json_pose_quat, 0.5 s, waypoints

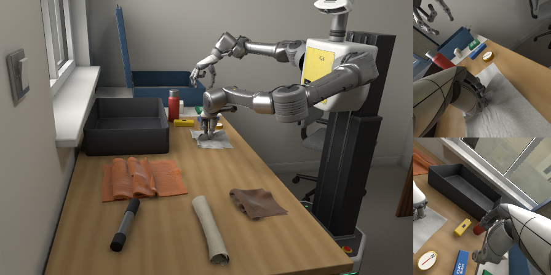R 561 -265 195, -1 0 -100, 100 -2 -1, 59, tips 12 13 134, 26 88 135, 7 89 136, -11 44 71. L 586 -31 16, 1 -2 -100, 4 100 -2, 1, tips 18 -45 131, 25 -63 134, 6 -62 134, -11 -47 61. Base. Camera 963 1309 551, -25 -90 -36, -97 25 5
{"right": {"position": [0.561, -0.265, 0.195], "rotation": [0.004, -0.714, -0.700, 0.001], "gripper": 0.059, "thumb": [0.012, 0.013, 0.134], "index": [0.026, 0.088, 0.135], "middle": [0.007, 0.089, 0.136], "ring": [-0.011, 0.044, 0.071]}, "left": {"position": [0.586, -0.031, 0.016], "rotation": [0.003, 0.020, 1.000, -0.012], "gripper": 0.001, "thumb": [0.018, -0.045, 0.131], "index": [0.025, -0.063, 0.134], "middle": [0.006, -0.062, 0.134], "ring": [-0.011, -0.047, 0.061]}, "base": [0.000, 0.000, 0.000]}

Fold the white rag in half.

{"right": {"thumb": [0.013, 0.013, 0.134]}, "left": {"position": [0.586, -0.032, 0.013], "rotation": [0.003, 0.020, 1.000, -0.011], "gripper": 0.000, "thumb": [0.020, -0.066, 0.123], "index": [0.023, -0.051, 0.130], "middle": [0.005, -0.051, 0.129]}}
